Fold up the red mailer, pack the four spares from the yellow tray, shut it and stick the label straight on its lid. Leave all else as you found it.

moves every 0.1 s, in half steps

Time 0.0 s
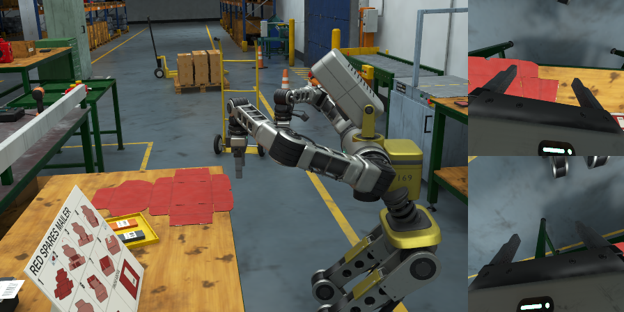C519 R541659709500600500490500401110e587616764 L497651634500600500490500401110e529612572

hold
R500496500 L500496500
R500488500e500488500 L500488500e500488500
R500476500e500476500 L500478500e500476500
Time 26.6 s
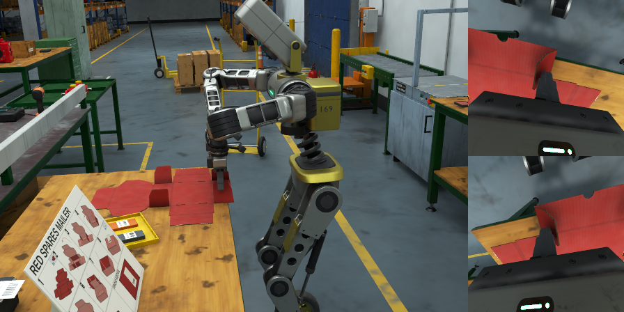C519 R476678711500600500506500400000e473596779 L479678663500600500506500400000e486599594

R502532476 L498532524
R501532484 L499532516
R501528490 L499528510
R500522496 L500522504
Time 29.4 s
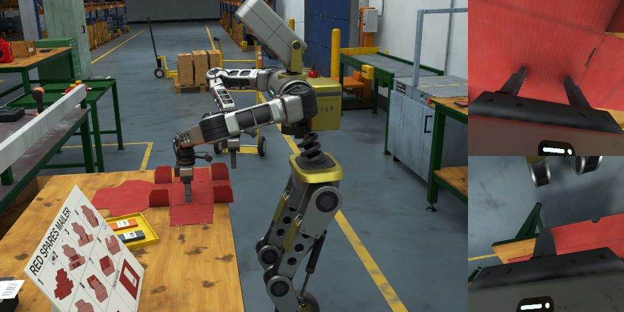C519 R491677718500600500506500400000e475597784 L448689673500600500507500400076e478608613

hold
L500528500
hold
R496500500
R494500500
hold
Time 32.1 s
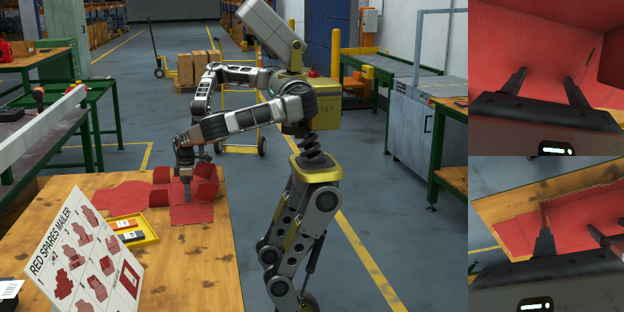C519 R460668716499600500506500400000e475591783 L448689673499600500507500400075e478607614

R486476503500502498500
R456474498498524502500
R430488496498548504500
R420498496498558502500
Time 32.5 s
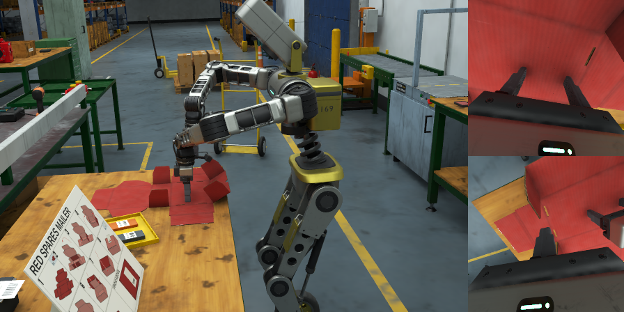C519 R452664716499600499488499401000e474589782 L448689673499600500507500400075e478607613

R420500496496558502500e488500477
R420500496496558504500
R420502496498560504500
R420504496498560504500
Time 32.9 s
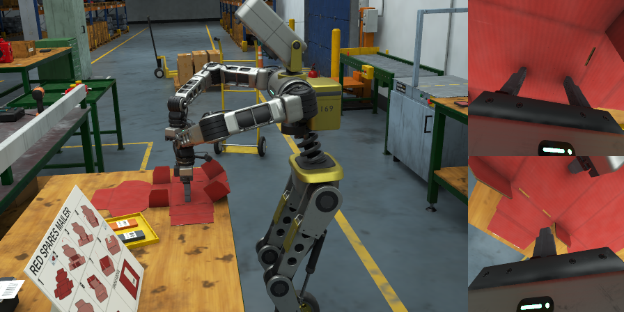C519 R435664715496600498446496416000e471590776 L448689673499600500507500400075e478607613

R420506496498558504500
R420508496496558504500
R420512496496558504500
R422522494496558504500
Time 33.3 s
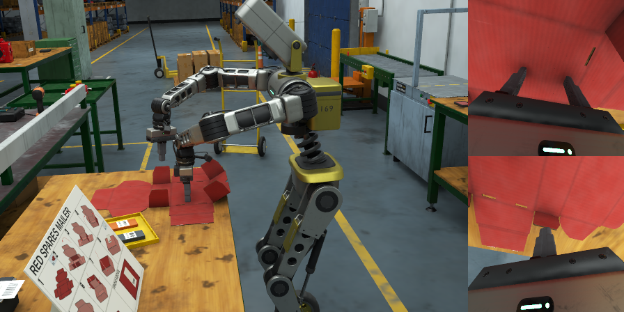C519 R418665714493600498415493447000e468593767 L448689673499600500507500400075e478607613

R428532494498560504500
R446550494498560504500
R468560495498554504500
R484544499498534504500
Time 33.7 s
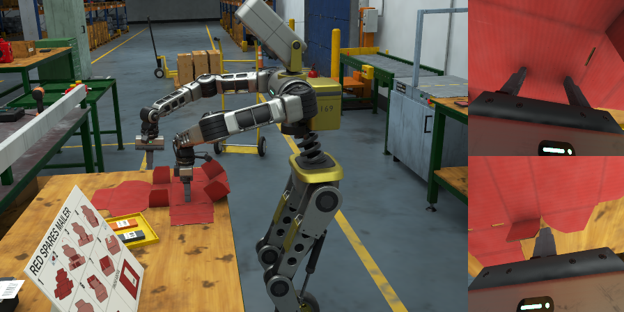C519 R407674713490600499401490488000e466600757 L448689673499600500507500400075e478607614

R494518500
hold
hold
hold
hold
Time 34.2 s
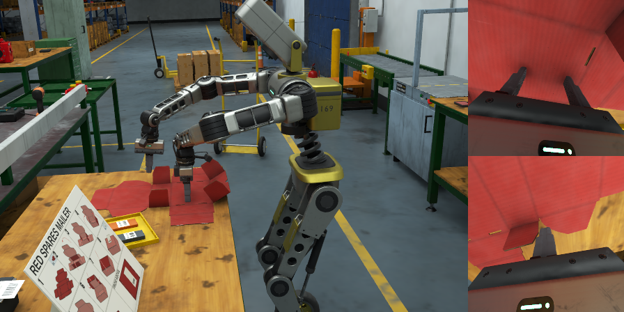C519 R406676713489599499401489494000e466601756 L448689673499600500507500400075e478607613

R498504500
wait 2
R500512496500498498500
R504518494500496498500
R508508495500496502500
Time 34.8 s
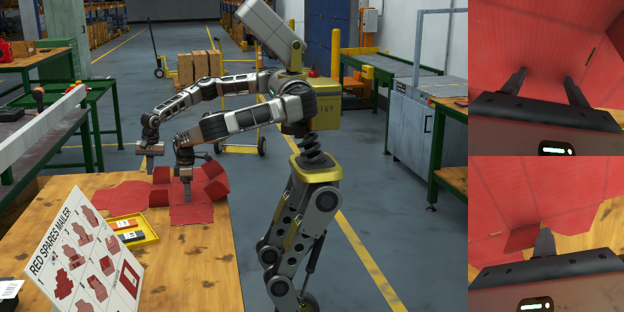C519 R407678712490599499401489492000e466602756 L448689673499600500507500400075e478607613

R512494501500498504500
R514484503500500506500
R520480504500500506500e504470530
R528474502499500508500
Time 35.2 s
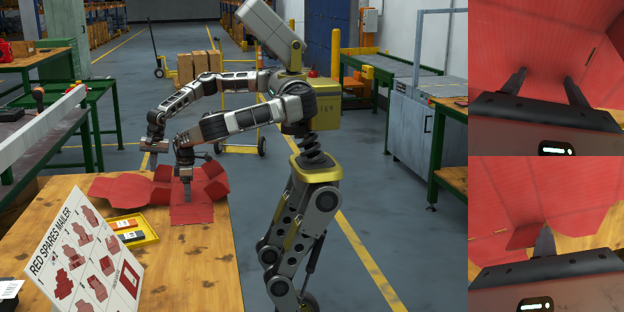C519 R411674712484599498402484491000e466598761 L448689673499600500507500400075e478607613

R536472503499500510500
R544474504499500512500
R550478504499500512500
R554486504499500512500
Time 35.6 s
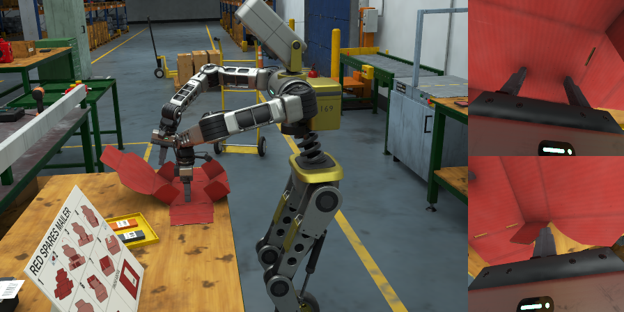C519 R420668713473596498404473491000e469591771 L448689673499600500507500400075e478607614

R556494504499500512500
R558504505499500512500
R556510504499500512500
R552520506499500510500
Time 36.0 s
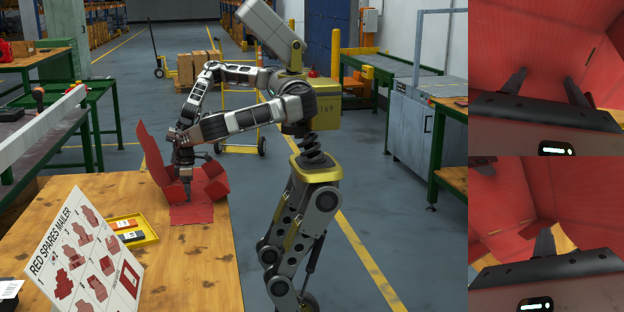C519 R432668714462593497408462492000e473589778 L448689673499600500507500400075e478607614

R546524506500500506518
R534524507501500490500
R522518506502500476514
R516516503502500470500
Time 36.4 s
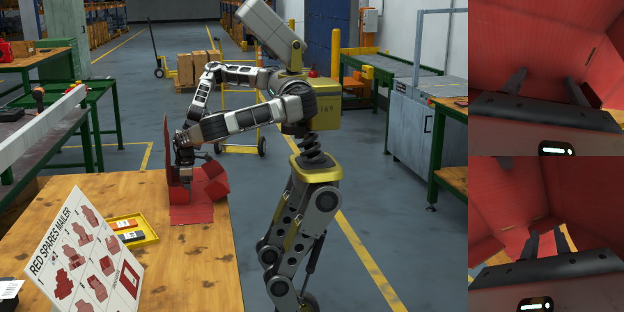C519 R438671715470595497405470491030e473590780 L448689673499600500507500400075e478607614

R514512501502500472500
R512510501502500478500
R508510501503500484500e495498490
R504514500503500490500e495498490
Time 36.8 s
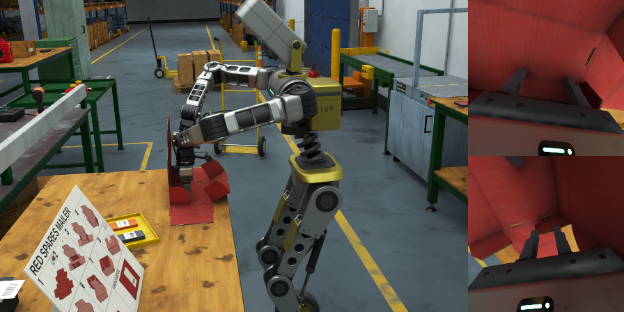C519 R441672715483598499402483491031e473590779 L448689673499600500507500400075e478607614

R502518500 L504520498
L504488498
L506450496500502498460
R502518502 L518420495502500500460
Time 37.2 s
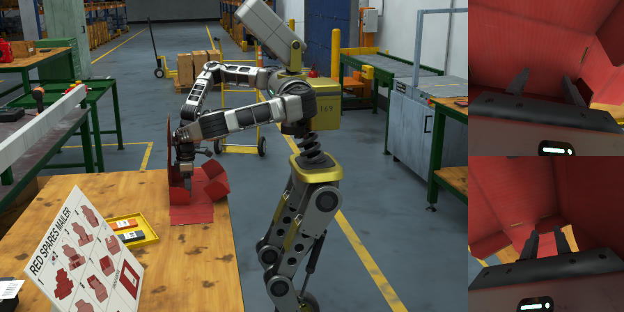C519 R441672715483598499402483491031e472589778 L449681673500600500506500400049e478605612

L537418493500500500460
L551430486500498500464e511456465
L560440481e515458457
L570452474e522466454
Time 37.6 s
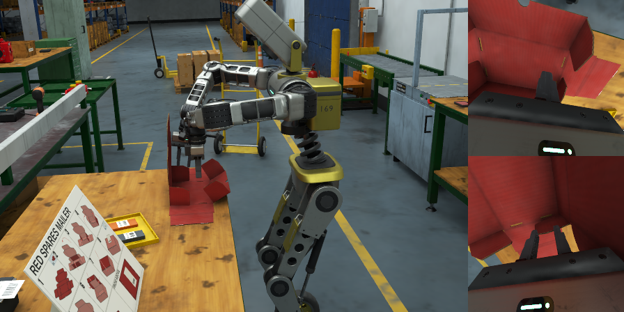C519 R441672715483598499402483491031e472589778 L461666670499600500507500400000e481596603

L577464470e523476458
L581480468498498498500e526486454
L581498464e525496460
L573520464500498498500e525506462
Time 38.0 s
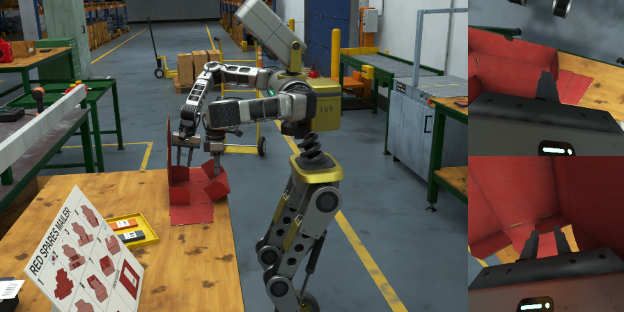C519 R441672715483599499402483491030e473589778 L478663662499600500508500400000e486592594

R502518500500500496500 L557538466
L516536477
L471520490
L448506496
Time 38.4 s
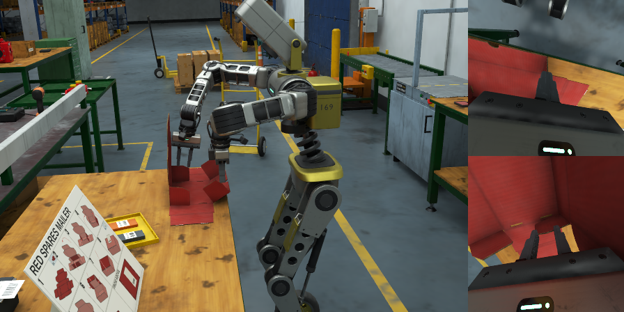C519 R441672715483598498402483491031e472589778 L480668658500600500509500400000e489595589

L446500496
L444508494
L444514494
L448522494
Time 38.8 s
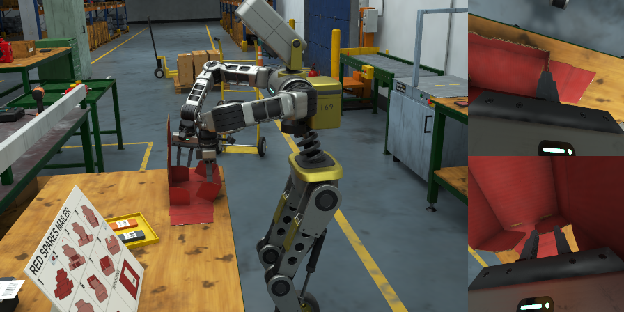C519 R441672715483598498402482491031e472589778 L468668657499600500509500400000e488594590

R502516502500500494500 L456528494
R504504502501500486500 L476532496
R508492503502500478523 L494532498
R516490503504500476500
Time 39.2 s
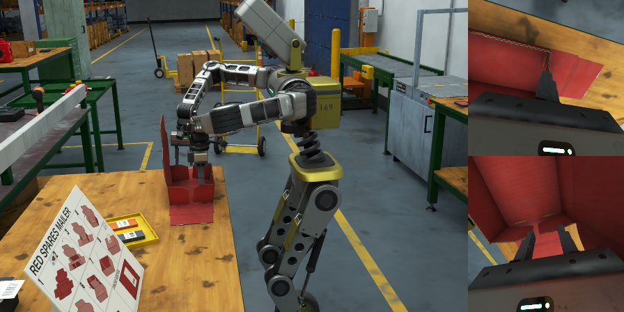C519 R442670715492600499401492491054e472588778 L462670657498600500509501400000e488596591

R520494502502500480535 L512526501
R522502500501500488500
R518508501500500494500
R512514503
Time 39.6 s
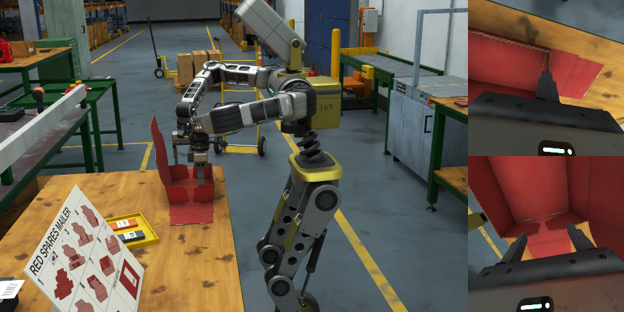C519 R446670716499600500400499491080e472588778 L462670657497600500509500400000e487596592

R504520502 L514520499
R502528502 L514498499
R502532502 L511474493
R502534502 L483466457
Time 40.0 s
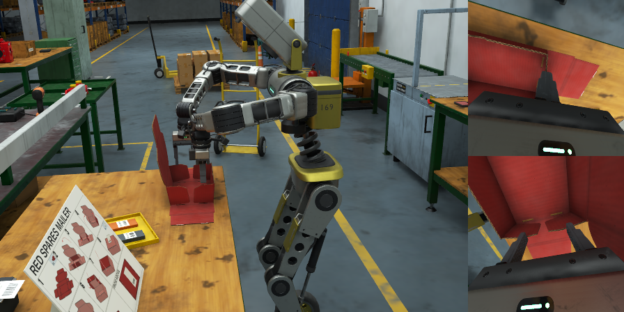C519 R446670715499600499400499491078e472589778 L464666655499600500508500400000e488595591

R504534502502500496494 L467480415e544482449
R506534502 L465504389e557492438
R508532503500500496500 L471518381e563504439
L481532382e560512447
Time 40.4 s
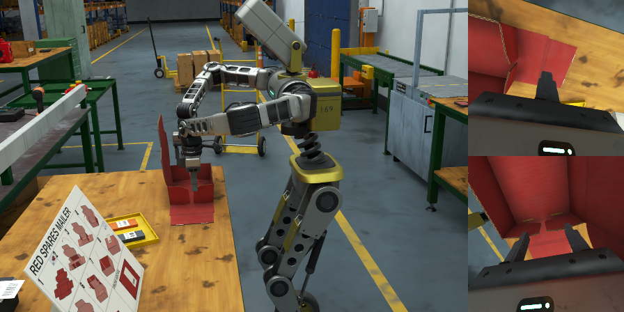C519 R446670715499600500400499491070e472590778 L457667631500600501509501400000e500593578

L489546391e554516458
L491558407e538518473
L494564427
L498562454
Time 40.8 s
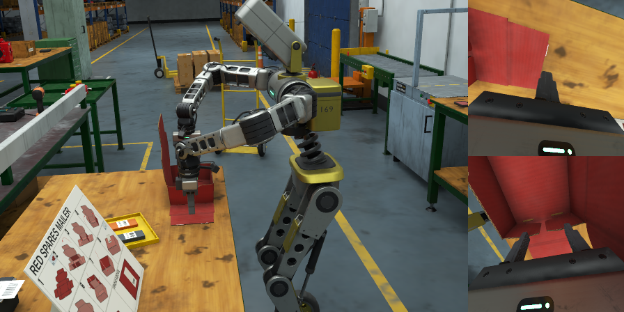C519 R446670715499600500400499491070e472590778 L456680613500600500509500400000e509597572

L498556476
L499534490
hold
hold
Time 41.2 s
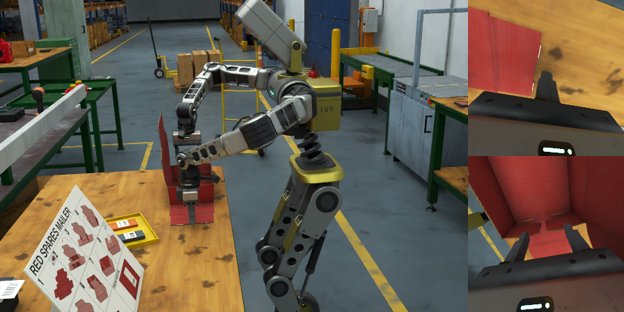C519 R446670715499600500400499491070e472590778 L457685611500600500509500400000e509600572

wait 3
L496502502
L494502502
L496502502
hold
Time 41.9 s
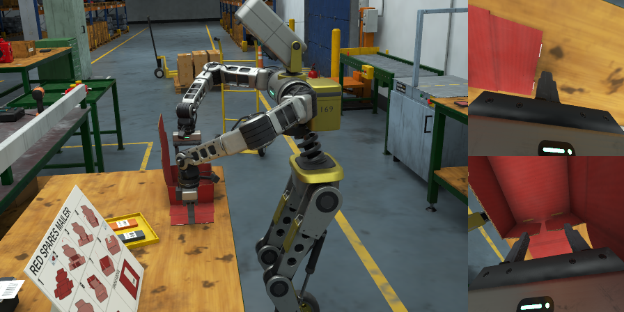C519 R446670715499600500400499491070e472590778 L456685611500600500509500400000e508600572

hold
L497514510
L497524516
L495522514
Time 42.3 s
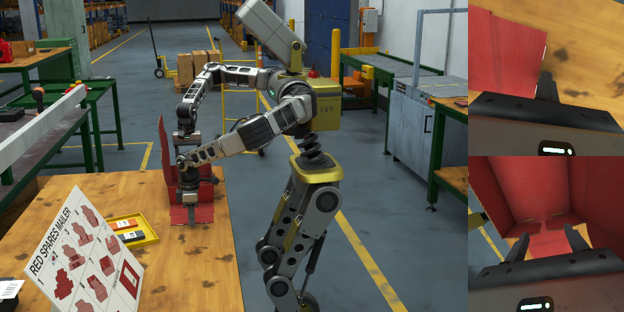C519 R446670715499600500400499491070e472590778 L456688613500600500509500400000e507601573

L497512510
L497506508
L497504510
L497504512
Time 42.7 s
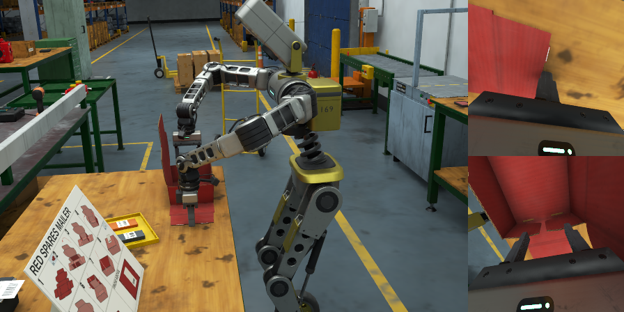C519 R446670715499600500400499491070e472590778 L456689614500600500509500400000e506602574

L497502512
L497494512
L497486512502500500500
L497476514
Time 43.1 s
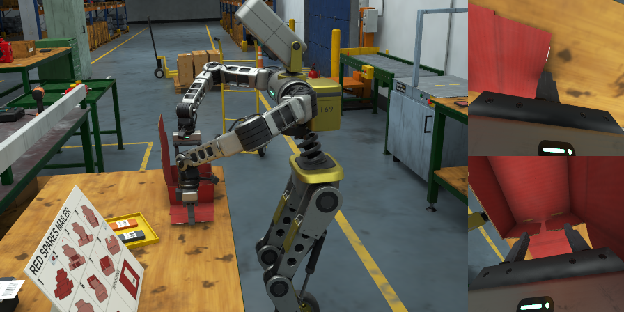C519 R446670715499600500400499491070e472590778 L456687614500600499509499400000e506602574

L497472516
L497470518
L496470520
L496468526
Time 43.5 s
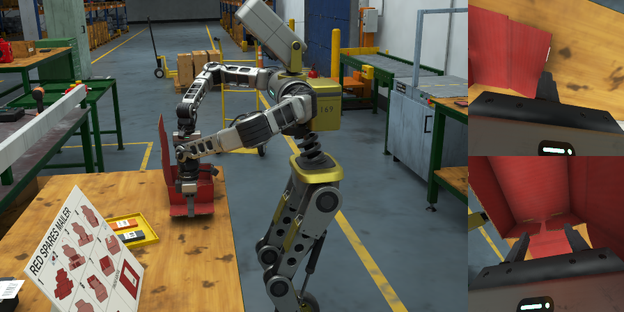C519 R446670715499600500400499491070e472590778 L456681616500600499509499400000e506599574

L496468530e492484505
L497470534e489484507
L497478536e487490509
L497492534e485498511
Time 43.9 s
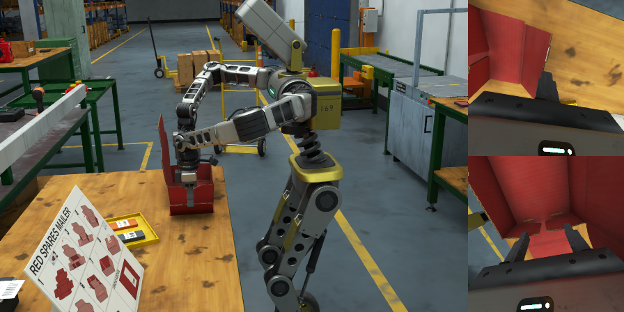C519 R446670715499600500400499491070e472589778 L455674622500600499509499400000e504596575

L497506532506502500500
L498524528518504499500
L497536518532502501500
L497540512546500504500
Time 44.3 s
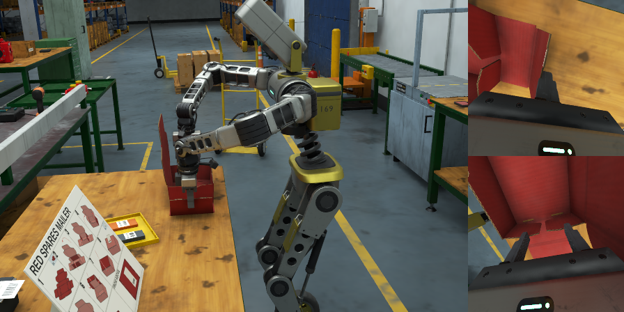C519 R446670715499600500400499491070e472590778 L455679626499599515508515401000e505599574

L497540512554500504500
L499538518556500504500
L498538526554500504500
L494528530544500504500
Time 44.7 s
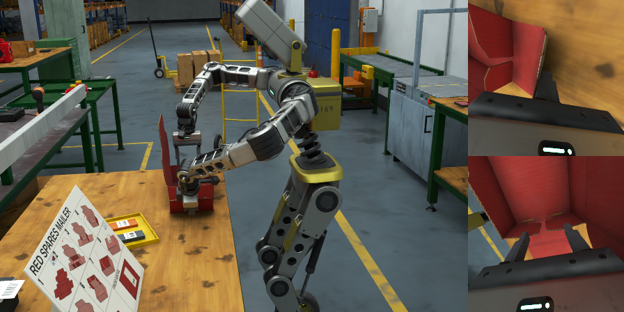C519 R446670715499600500400499491070e472590778 L455685630496585553506553415000e514607570

L492504525528498502500
L496486524504500500500
L498470522484500499500e484470503
L498462524470500498500
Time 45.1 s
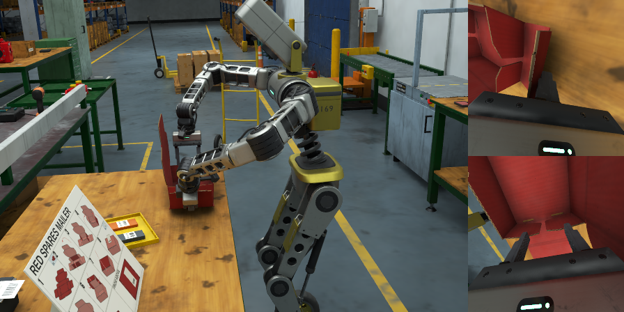C519 R446670715499600500400499491070e472590778 L454681634495585552507552415000e513607570

L498460530464502497500
R504524502 L497462536464502495500
R504520500 L497468540464500495500
R504516500 L496472544462500497500
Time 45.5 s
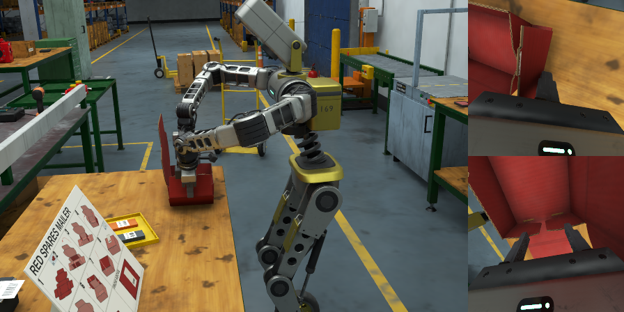C519 R446670715500600500400500491071e472590778 L454672640498596527507527404000e504599575

R504514498 L496474546462500497500
L496478548462500497500e430464567
L498482546464500497520e434466573
L499486542478500498500
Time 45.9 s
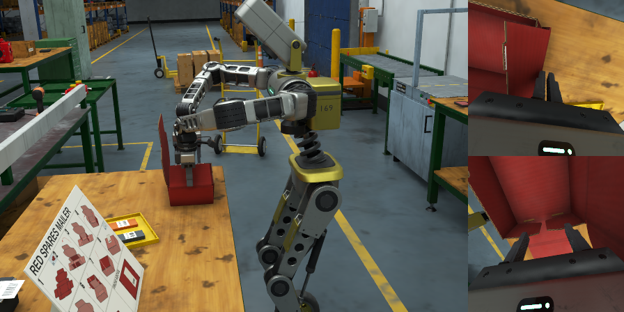C519 R446670715500600500400500491071e472589777 L453666650499600502507502400018e490592588

L499488536492500499540
L498492528498500500530
L496496530500500500533
L496504530
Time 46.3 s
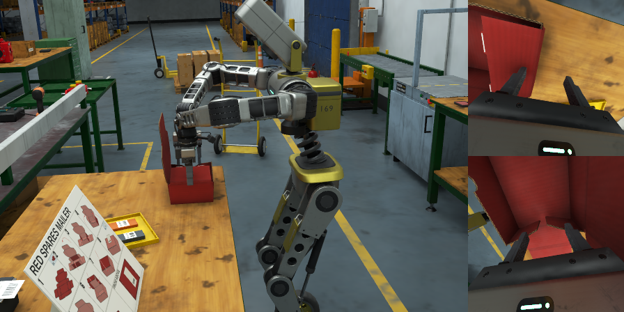C519 R447670715500600500400500491072e472589777 L453665656500600500507500400076e486591594

L496512524
L497516518
L497516514
L497512508
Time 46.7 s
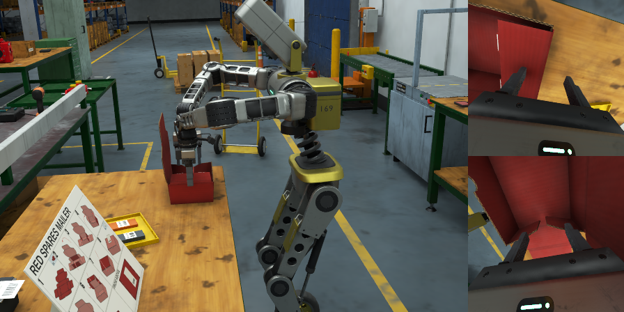C519 R447670715500600500400500491072e472589777 L452668659500600500507500400076e484592597

hold
L498504500
hold
L498504504
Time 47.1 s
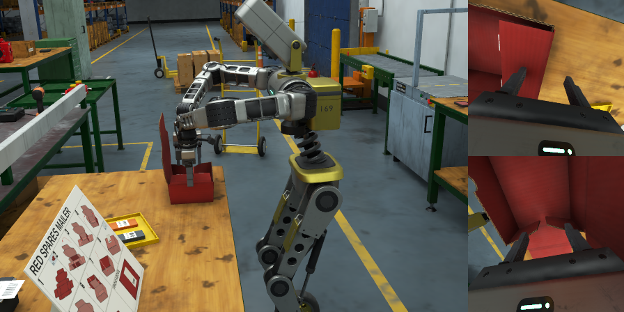C519 R447670715500600500400500491072e472589777 L452668659500600500507500400076e484593597

R500516504 L498510524
R500520504 L497514542500500500497
R500522506 L501520538501500492500
R500524506 L504522520499500486491
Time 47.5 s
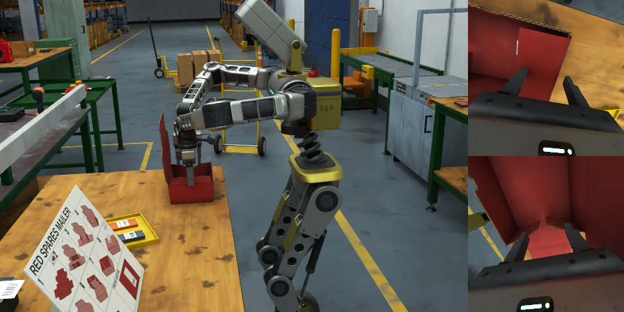C519 R446670715499600499400499491071e472590777 L453671666504600501507501400064e481595603

L505524508499502482500e490512521
R502524506 L508526503500500480490
L508526499502500480500
L512526497502500480493
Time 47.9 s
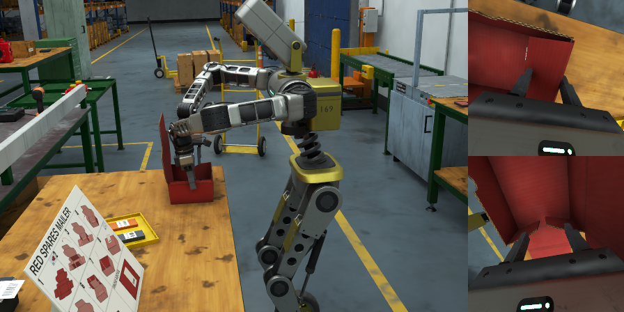C519 R446670715499600499400499491071e472590778 L455675666518598501507500400049e479598606

L513524493502500480500
L516522495502500478490
L515518491502500476492
L519516493502500476490
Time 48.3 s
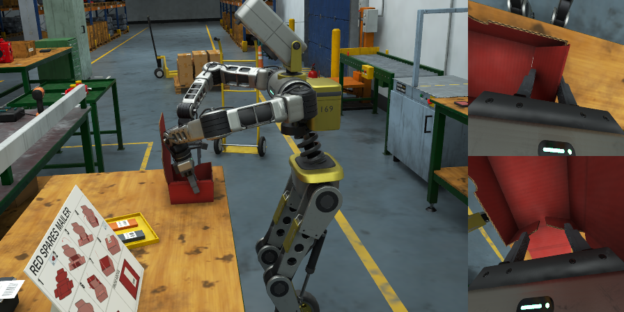C519 R446670715499600499400499491071e472590778 L458679665533594503507500400040e479603608

L517512489502500478491
L515508491501500482490
L513506491499500488500
L511502493500500496484
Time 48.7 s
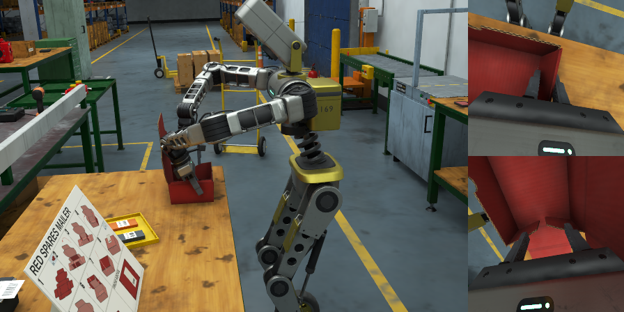C519 R446670715499600499400499491071e472590778 L461680663543590503507500400018e479606608

L507500493
hold
L502498498
L500500498498500498500
